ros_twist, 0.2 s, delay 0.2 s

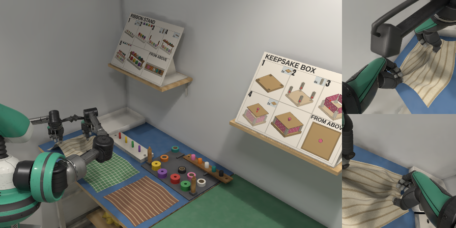R 743 -144 40, -2 1 -100, 88 47 -2, 30, tips 15 25 124, 21 69 125, 4 69 125, -13 70 122, -28 71 109. L 629 -39 79, 0 0 -100, -91 -42 0, 0, tips 15 -44 124, 21 -58 125, 4 -56 125, -13 -52 122, -27 -54 109. Base. Camera -1042 -759 1165, 88 7 -47, 8 -100 1

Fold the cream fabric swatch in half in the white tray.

right_twist: {linear: {x: 0.029, y: -0.023, z: -0.025}, angular: {x: 0.00, y: -0.04, z: -0.09}}
right_gripper: {position: 0.021}
right_thumb: {thumb_x: 0.000, thumb_y: 0.000, thumb_z: 0.000}
right_index: {index_x: 0.005, index_y: 0.011, index_z: 0.000}
right_middle: {middle_x: 0.000, middle_y: 0.005, middle_z: 0.000}
right_ring: {ring_x: 0.000, ring_y: -0.015, ring_z: 0.000}
right_little: {little_x: -0.001, little_y: -0.010, little_z: 0.000}
left_twist: {linear: {x: 0.000, y: 0.000, z: 0.000}, angular: {x: 0.00, y: 0.00, z: 0.00}}
left_gripper: {position: 0.001}
left_thumb: {thumb_x: 0.000, thumb_y: 0.000, thumb_z: 0.000}
left_index: {index_x: 0.000, index_y: 0.000, index_z: 0.000}
left_middle: {middle_x: 0.000, middle_y: 0.000, middle_z: 0.000}
left_ring: {ring_x: 0.000, ring_y: 0.000, ring_z: 0.000}
left_little: {little_x: 0.000, little_y: 0.000, little_z: 0.000}
cmd_vel: {linear: {x: 0.000, y: 0.000}, angular: {z: 0.00}}
